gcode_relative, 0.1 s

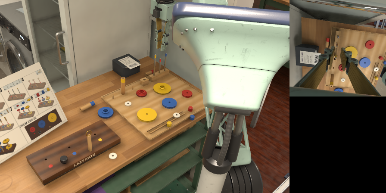R 817 -418 216, -1 1 -100, -100 -1 1, 22. Base. Camera -236 603 1012, 59 -52 -62, -64 -77 4

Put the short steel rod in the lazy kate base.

G91 G1 X0.5 Y-0.5 Z-9.7
